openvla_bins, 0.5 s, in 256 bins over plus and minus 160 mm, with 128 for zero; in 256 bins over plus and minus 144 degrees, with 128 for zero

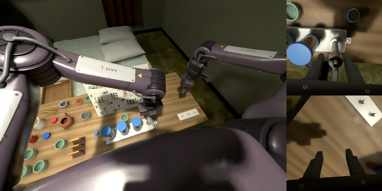R 278 -44 683, 0 54 84, -39 77 -50, 44. L 34 107 553, 0 54 84, 96 -22 15, 40. Base. Camera 1481, 0 -54 -84

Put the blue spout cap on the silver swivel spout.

128 128 128 128 128 128 102 57 103 134 128 118 112 102 128 128 128
